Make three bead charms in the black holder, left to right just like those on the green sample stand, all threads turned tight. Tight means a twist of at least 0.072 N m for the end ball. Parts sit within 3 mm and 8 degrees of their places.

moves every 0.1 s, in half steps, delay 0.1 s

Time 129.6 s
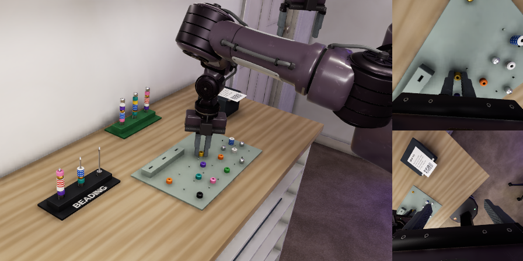C528 R585575562500600500597500524110e651502522 L519652501500600500600500503015e509547436

L491436489500496500500
L468434473500484500500e487462466
L443448454500472500500
L429460444499466498500
L426472443499464498500
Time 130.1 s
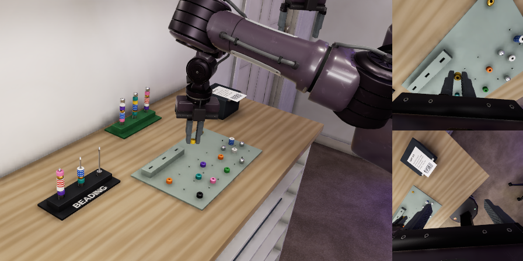C528 R586575563500600500597500524110e651502522 L509639494500600501598500518015e506540427

L425476442500464500500
L425476442500464500500e487490448
L426476443498464501500
L426474443499464503500
L428474442500464500500
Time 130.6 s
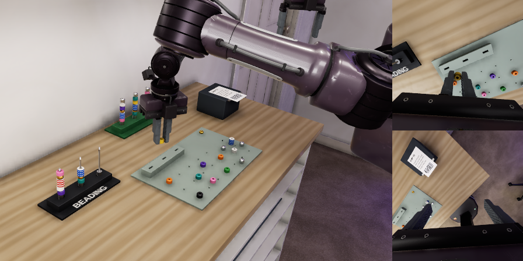C528 R585575562500600500597500524110e650502522 L488632479500600500586500551015e501538411

L426474443500464500500
L425476442498464501500
L428476442498464501500
L429474444500464500500e500496486
L426474443500464500500e502492492
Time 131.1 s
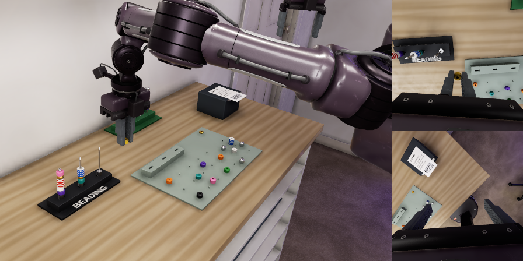C528 R585575562500600500597500524110e650502522 L467626463500600500563500577015e499538399

L427474445499466503500
L434476448499468503500
L447480456500472500500
L461486466500478500500
L477498479498488501500
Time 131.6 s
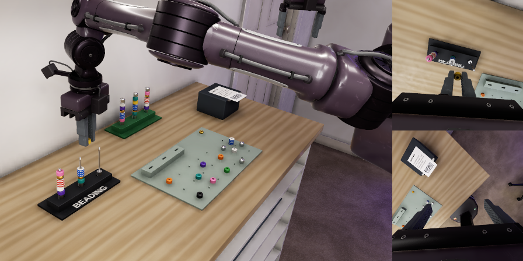C528 R585575562500600500597500524110e650502522 L448620449500600501537499593015e499537396

L491508489498494501500
hold
hold
L504498499
hold
hold
